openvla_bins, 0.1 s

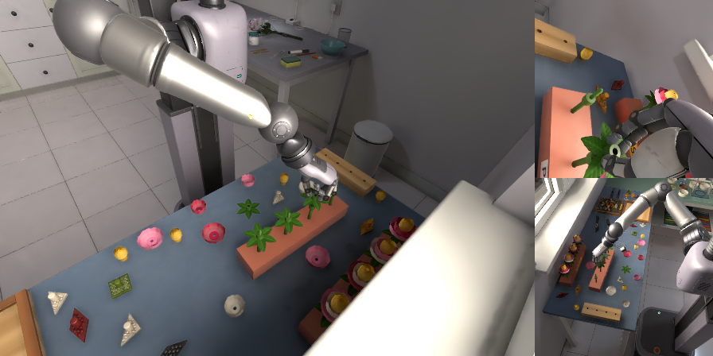R 105 35 577, -6 71 70, 99 14 -6, 8, tips 12 28 104, 20 49 105, 5 50 105, -8 35 52. Base. Camera 549, 6 -71 -70

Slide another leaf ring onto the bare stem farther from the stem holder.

128 130 130 128 128 128 0 128 128 128 128 128 128 128 128 128 128 128 128 128 128 128
